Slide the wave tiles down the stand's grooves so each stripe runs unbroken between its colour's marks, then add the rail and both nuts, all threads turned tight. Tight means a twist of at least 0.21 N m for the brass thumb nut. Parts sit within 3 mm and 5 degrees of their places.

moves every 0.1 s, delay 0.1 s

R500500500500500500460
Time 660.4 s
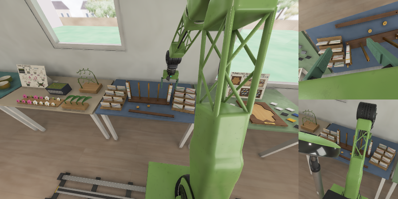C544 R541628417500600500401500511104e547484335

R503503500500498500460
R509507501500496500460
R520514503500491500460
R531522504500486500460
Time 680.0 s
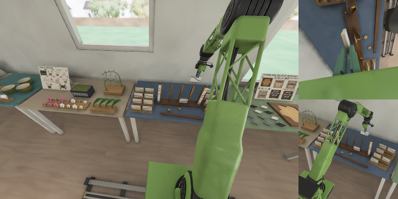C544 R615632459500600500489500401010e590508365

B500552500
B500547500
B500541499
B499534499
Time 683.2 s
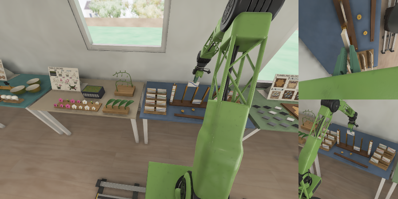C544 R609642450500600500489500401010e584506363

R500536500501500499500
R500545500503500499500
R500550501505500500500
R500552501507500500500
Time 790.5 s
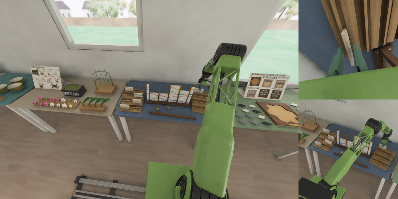C544 R648686481500600500476500403028e612555395

R500500500500500500500
hold
hold
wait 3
R500493500
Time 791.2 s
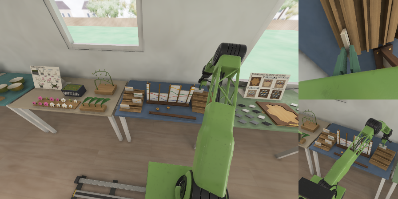C544 R648686481500600500476500403010e612555395

R500485500
R500476499
R498469498
R494460492500499500500
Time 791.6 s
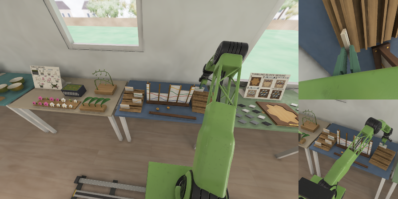C544 R648680481500600500476500403010e611551393

R490452485500497500500
R486451479500495500500
R483454476499493500500
R481457474499493500500
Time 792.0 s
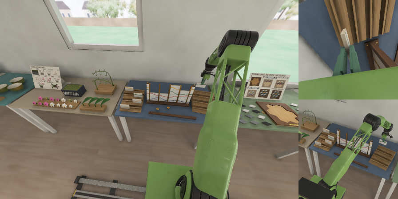C544 R644661475500600500480500402010e606536384

R481458473499494500500
R482459473499496501500
R483463475500498501500
R488473481
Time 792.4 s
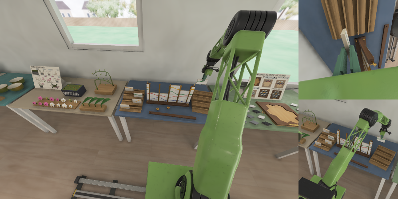C544 R636643464500600500489500401010e600519372

R492483488
R497494495499500500500
R499498498
hold
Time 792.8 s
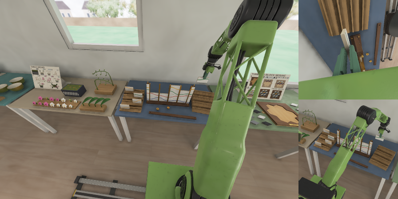C544 R632635458500600500489500401010e596512366

hold
B500501500
B500506500
B500515500
B500526500
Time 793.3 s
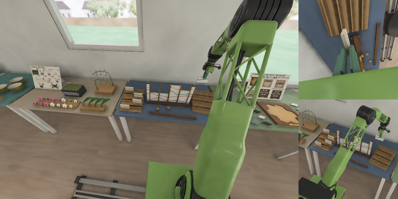C544 R632635458500600499489499401010e596512366

B500537500
B500545500
B500552500
B500558500
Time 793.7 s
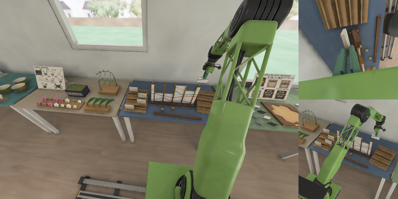C544 R632635458500600499489499401010e596512366

B500561500
B500563500
B500562500
B499560500
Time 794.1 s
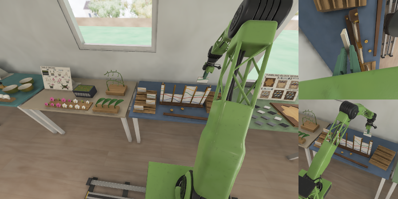C544 R632635458500600499489499401010e596512366

B499556500
B500550500
B500543500
B500534500
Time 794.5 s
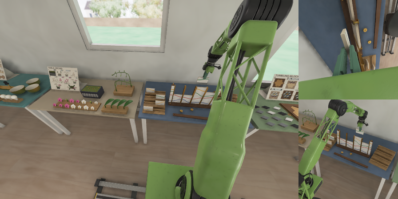C544 R632635458500600499489499401010e596512366

B500524500
B500513500
hold
hold
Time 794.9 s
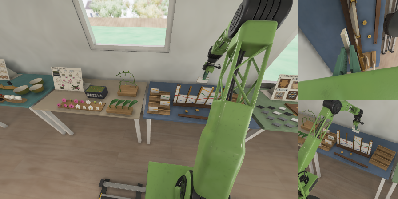C544 R632635458500600499489499401010e596512366

hold
hold
hold
hold
R496497497
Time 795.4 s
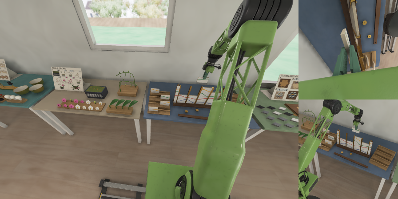C544 R632635458500600499489499401010e596512366

R491495494
R482493488
R475495484
R474503483
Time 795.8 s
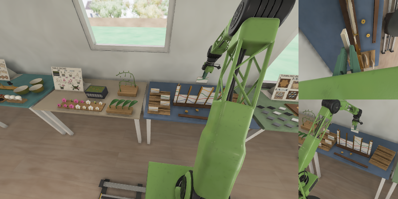C544 R628633455500600499489499401010e593509363

R479511486
R488515492
R495511497
R499506499
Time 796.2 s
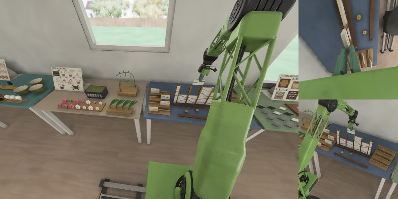C544 R619637449500600500489500401010e589505361

hold
hold
R500500500
hold
hold
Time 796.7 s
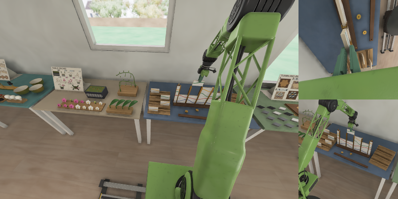C544 R619638449500600499489499401010e589506361

hold
hold
R501500500
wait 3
R500502500501500500500
R500506500
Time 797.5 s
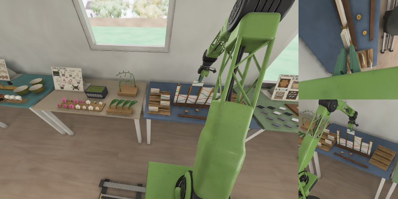C544 R619638449500600499489499401010e589506361

R500508500501500500500
R500509500
R500512500
R501517500
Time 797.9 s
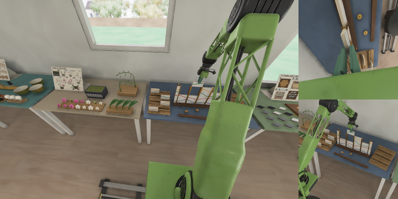C544 R619642449500600501489501401010e590507362

R500527500
R500536500
R500544501
R500543500
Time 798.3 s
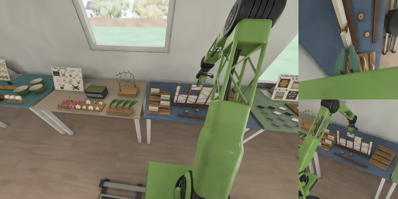C544 R619653449500600501489501401010e592512368

R500534500
R500524500
R500514500
R500508500500500500518
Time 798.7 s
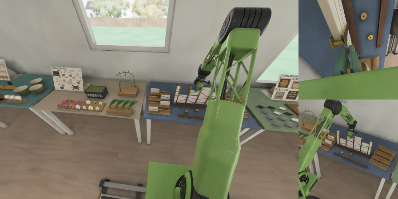C544 R619668449500600501489501401010e594520375

R500503500
R500501500
hold
hold
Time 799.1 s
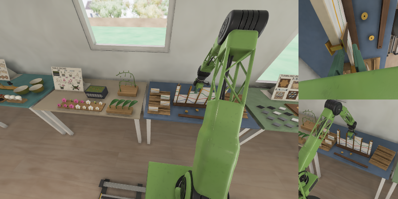C544 R619671449500600501489501401028e594521376

hold
R500493500
R500485499
R498477495
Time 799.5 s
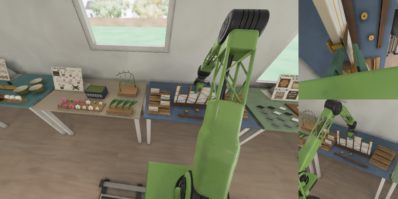C544 R619669449500600501489501401028e594520375

R495473489
R485472477
R474475469
R462482472500500499500
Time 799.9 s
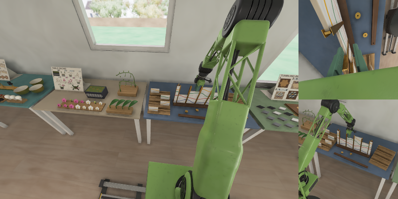C544 R614658442500600501489501401028e591512367

R454491480499500498500
R447500491
R446504499499500498500
R447507506
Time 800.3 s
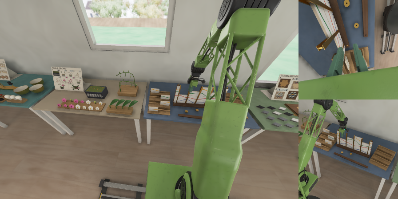C544 R594654435502600501489501401028e578503361

R447508509499500499500
R448511512499500499500
R449512515500500498500
R451515519
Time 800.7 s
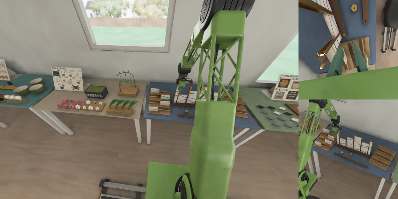C544 R571658439505600499489500401028e564505366

R454519522500500499500
R460524526
R466529528
R477536526500500500500
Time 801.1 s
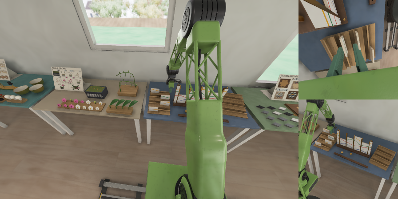C544 R552667449507600499489500401028e551513375

R487539521
R494532512
R498521504
R500509501
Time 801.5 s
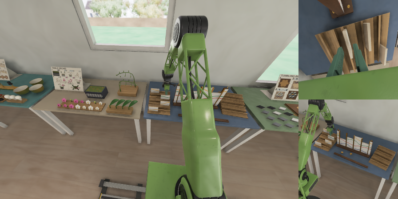C544 R547682456507600499489500401028e546526387

R500503500
R500500500
hold
hold
hold
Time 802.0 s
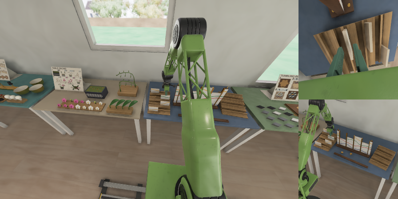C544 R547684456507600499489500401028e546527388

R500505500
R500511500
R500515501
R500516500
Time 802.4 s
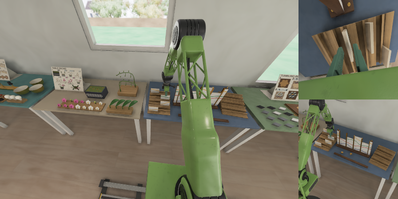C544 R547687456507600499489500401028e546529389

R500513500
R500507500
R500502500
hold
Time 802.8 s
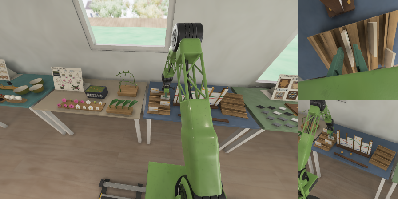C544 R547691456507600499489500401028e546532392

R500501500500500500479
hold
hold
hold
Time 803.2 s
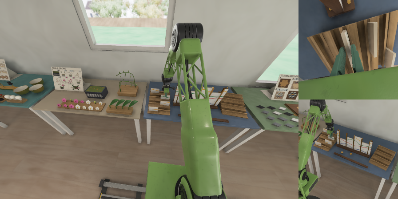C544 R547691456507600499489500401011e546532392

hold
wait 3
R500494500
R500487500
R500477500
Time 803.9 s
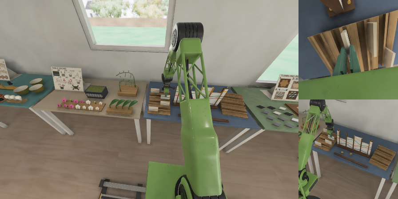C544 R547690456507600499489500401010e546532391

R500470499
R502461496
R503454493
R506451488
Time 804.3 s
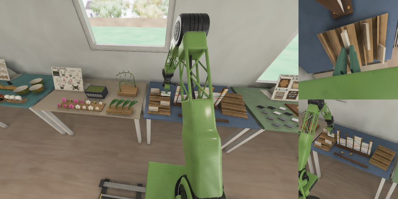C544 R547675455507600499489500401010e546524385

R510452485
R516453484
R520454486
R525457488
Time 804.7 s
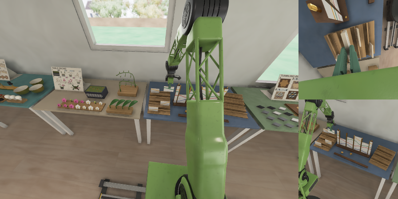C544 R553655449507600500489500401010e550510371

R529459491
R534462494
R538465497
R541469502
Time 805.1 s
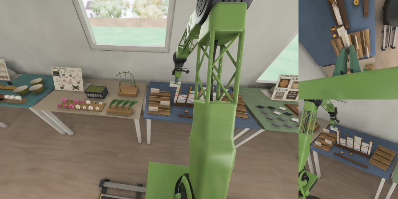C544 R566637446507600500489500401010e557500359

R543475505
R544485509
R543497511
R534512511
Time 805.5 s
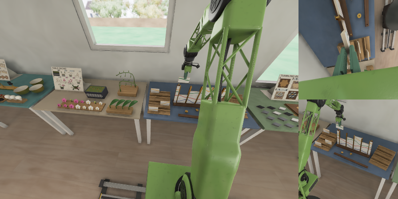C544 R585628449507600499489500401010e566497356

R522523509
R511524505
R504517502
R500508499
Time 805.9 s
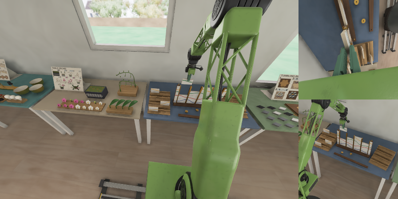C544 R593637451507600499489500401010e572503361

R499503500
hold
hold
R500503500
R499507499
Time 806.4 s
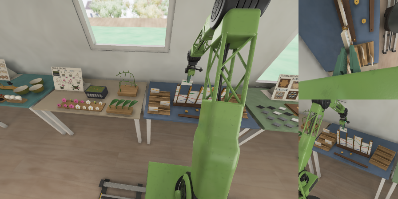C544 R593638452507600499489500401010e573504363

R499510500
R499512500
R500520500
R500530500
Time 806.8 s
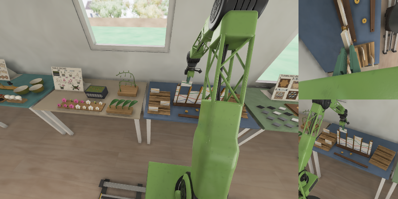C544 R593642451507600499489500401010e573505365

R500543500
R500549500
R500544500
R500533500
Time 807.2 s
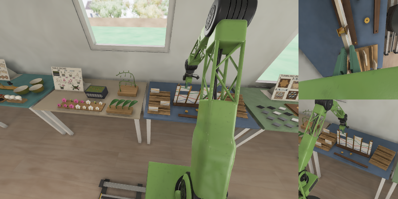C544 R593660451507600499489500401010e574513373

R500520500
R500512499500499500518
hold
R500500500
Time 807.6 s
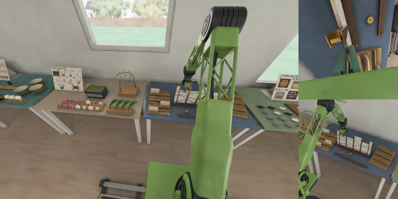C544 R593670451507600499490500401010e575519378

hold
hold
hold
R500493500
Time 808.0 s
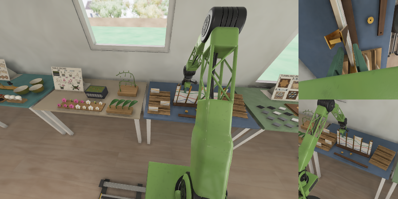C544 R593670451507600499490500401028e575519379

R500486500
R499476502
R497469505
R492461514
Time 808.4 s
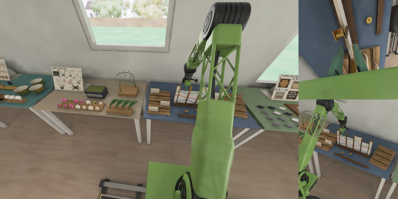C544 R593663452507600499490500401028e575516376

R485459522
R474468528
R464478530500500501500
R454491527500500502500
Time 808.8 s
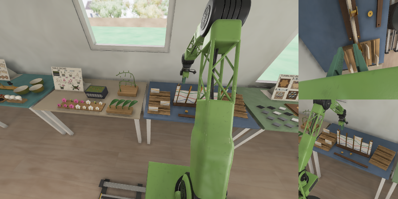C544 R584647462507600499490500401028e569512373

R450502522500500502500
R449510518501500502500
R448514515501500503500
R448516513
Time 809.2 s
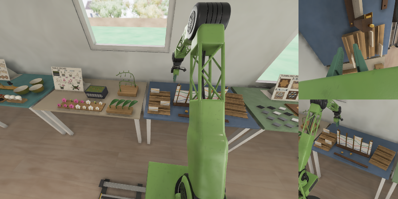C544 R562649471504600500490500401028e558516378

R449519511500500502500
R449521509
R450523508501500502500
R452527508
